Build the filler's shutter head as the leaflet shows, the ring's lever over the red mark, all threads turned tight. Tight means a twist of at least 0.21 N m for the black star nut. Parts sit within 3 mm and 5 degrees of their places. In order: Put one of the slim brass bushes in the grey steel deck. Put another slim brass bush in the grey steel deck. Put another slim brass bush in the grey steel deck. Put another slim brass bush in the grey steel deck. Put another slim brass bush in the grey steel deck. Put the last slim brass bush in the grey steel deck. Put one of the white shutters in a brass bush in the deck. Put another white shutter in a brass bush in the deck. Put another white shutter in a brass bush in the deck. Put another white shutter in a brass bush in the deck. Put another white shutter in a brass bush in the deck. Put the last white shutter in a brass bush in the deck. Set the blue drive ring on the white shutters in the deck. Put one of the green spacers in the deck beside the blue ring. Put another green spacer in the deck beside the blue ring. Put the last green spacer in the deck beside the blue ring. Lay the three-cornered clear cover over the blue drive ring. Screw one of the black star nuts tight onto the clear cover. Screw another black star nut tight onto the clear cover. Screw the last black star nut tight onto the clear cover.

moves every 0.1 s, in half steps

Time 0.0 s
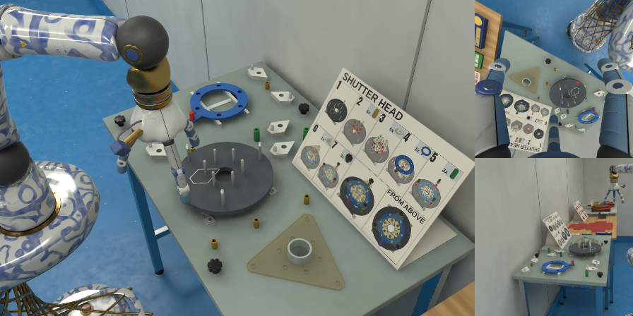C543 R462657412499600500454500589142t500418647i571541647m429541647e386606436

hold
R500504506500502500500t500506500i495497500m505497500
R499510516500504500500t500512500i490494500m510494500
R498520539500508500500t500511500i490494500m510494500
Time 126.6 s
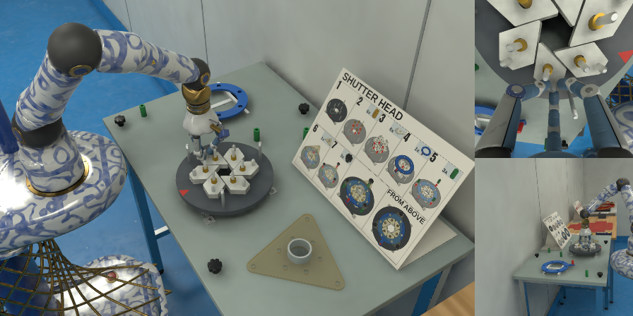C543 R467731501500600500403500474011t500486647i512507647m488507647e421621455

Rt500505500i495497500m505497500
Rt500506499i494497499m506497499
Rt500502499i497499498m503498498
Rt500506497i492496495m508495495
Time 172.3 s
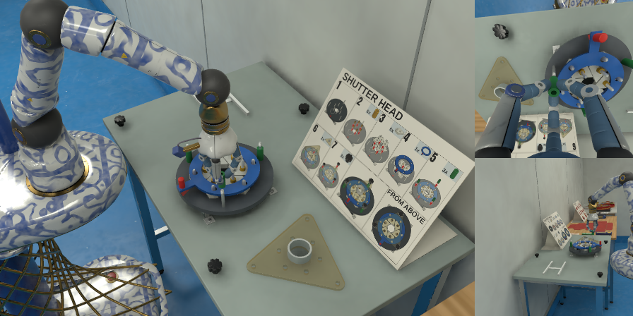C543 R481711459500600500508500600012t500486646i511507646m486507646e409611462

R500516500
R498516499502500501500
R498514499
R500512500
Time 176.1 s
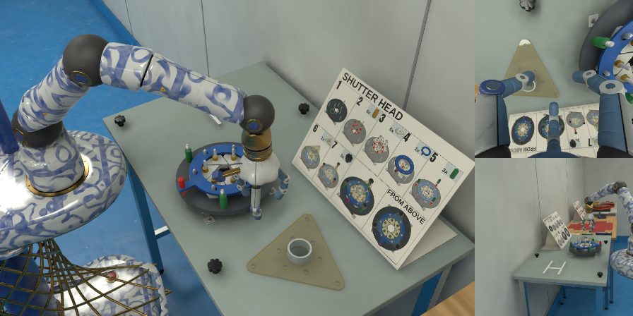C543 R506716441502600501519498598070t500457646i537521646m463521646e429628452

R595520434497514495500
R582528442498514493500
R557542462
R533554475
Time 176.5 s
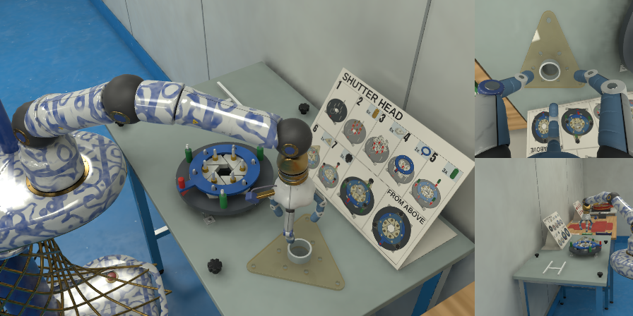C543 R523721430505600501526498596073t500456646i539522646m461522646e442648449

R516546490
R507530498
R502514501
hold
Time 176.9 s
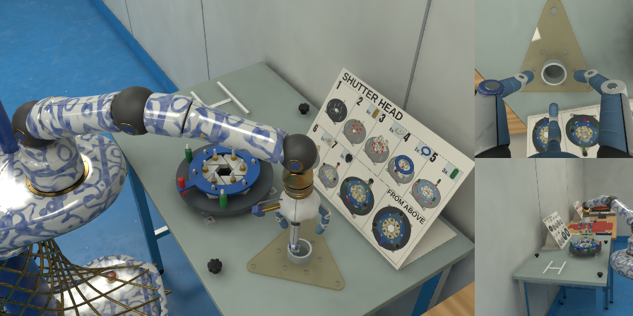C543 R525729428505600500526498596073t500456646i539522646m461522646e444653449

hold
R500500500
hold
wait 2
R500514500
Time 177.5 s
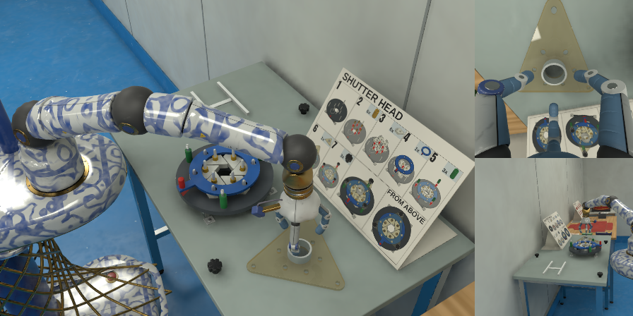C543 R525729428505600500526498596073t500456646i539522646m461522646e444653448

R500530500
R500540500
R498544499
R501540498
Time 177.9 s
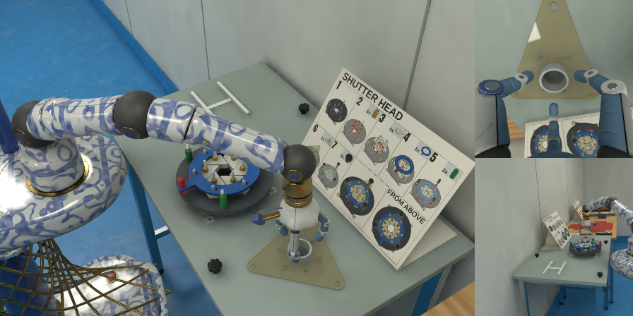C543 R525735428505600500526498596073t500456646i539522646m461522646e445655448

R501534498t500502500i498499500m502499500
R500526500t500504500i496498500m504498500
R499520502i496498500m504498500
R500512500t500504500i496498500m504498500
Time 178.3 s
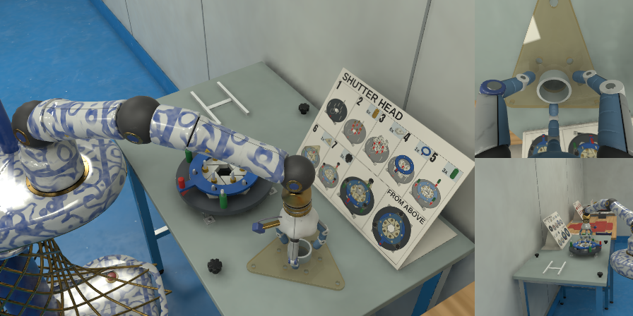C543 R525743428505600500526498596067t500459646i536521646m464521646e446658447

Rt500504500i496498500m504498500
Rt500504500i496498500m504498500
Rt500504500i496498500m504498500
Rt500504500i496498500m504498500
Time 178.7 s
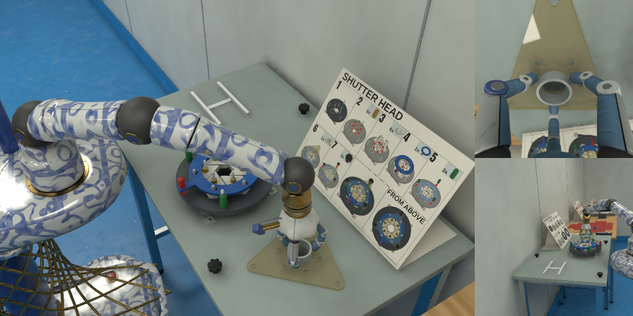C543 R525743428505600500526498596057t500464646i532518646m468518646e446658447

Rt500504500i496498500m504498500
Rt500504500i496498500m499500500
Rt500504501i501500500
Rt500504499i493496498m508495498
Rt500510497i485491495m517491495
Rt500515494i478487491m523487491
hold
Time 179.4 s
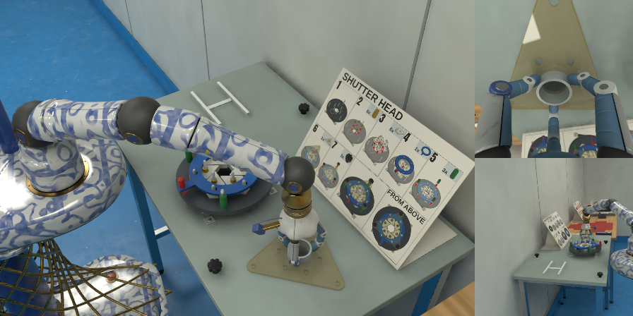C543 R525743428505600500526498596049t500468646i529516646m470517646e446658447

R500496500m521489492
R500482500
R500462500
R497426501
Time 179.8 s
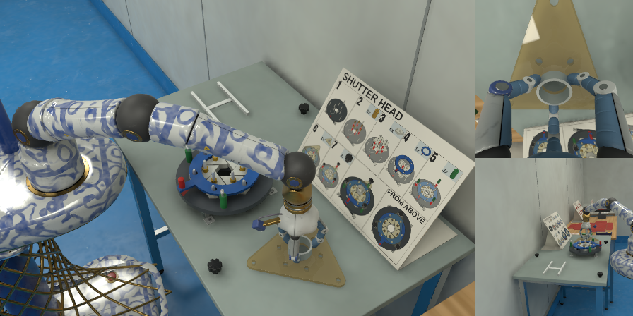C543 R525738428505600500526498596049t500469646i529516646m470517646e446657448

R492398506500502500500
R476394528500510500500e471428512
R459408554501520503500e456412519
R441434578501528503500
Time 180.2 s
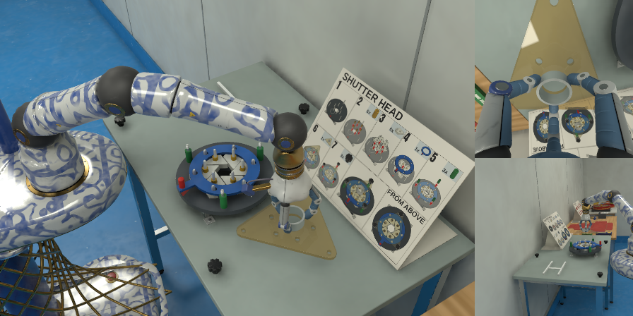C543 R521720434505600500534498594049t500469646i529516646m470517646e439642450

R430458593501534503500
R425470602501538503500
R424472604501540503500
R424472604501538503500
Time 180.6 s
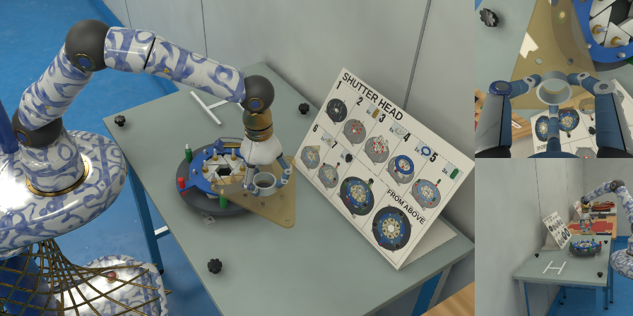C543 R504712457505600498560499580049t500469646i529516646m470517646e426623461

R424472604503538503500
R426472600503538503500
R427474596501538503500
R436480587501536503500
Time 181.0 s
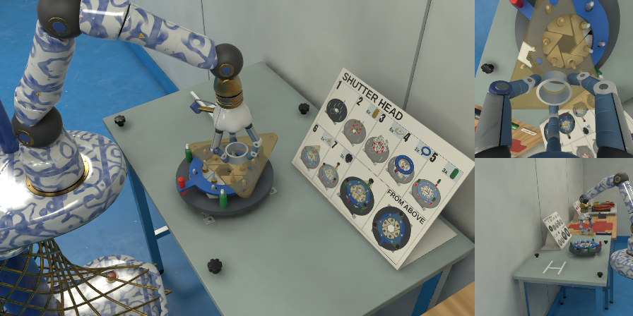C543 R488707477504600498580498560049t500469646i529516646m470517646e413612473

R447492571501532503500
R462516551501520503500
R476536534
R488536517i479490491
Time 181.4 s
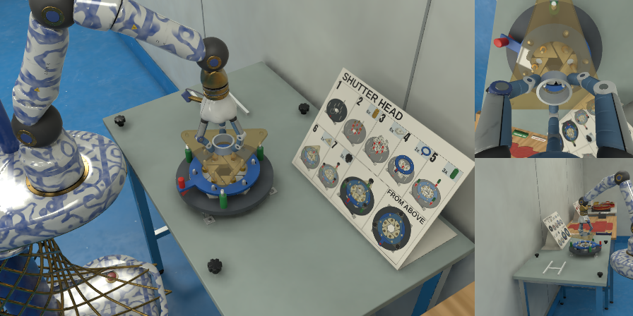C543 R481711487502600497587499550049t500469646i529516646m470517646e409609477

R496526505
R500512500
hold
hold
R498498499
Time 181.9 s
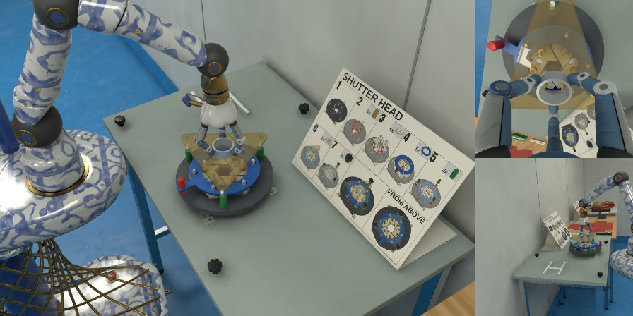C543 R481714487502600498587499550049t500469646i528516646m470517646e411610477

hold
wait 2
R496498499499500497500
R494498498496500494500
R496502499
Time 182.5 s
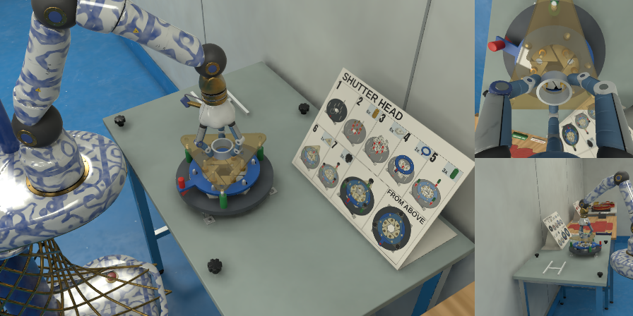C543 R480714487503600497587499550049t500469646i528516646m470517646e409609478

R497506501
R500510500
R500510500
R500508500
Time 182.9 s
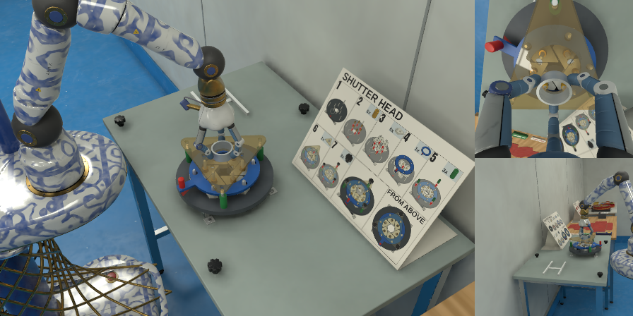C543 R480717487505600496586498550049t500469646i528516646m470517646e410610478

R500506500
R498508499
R498510499
R500510500
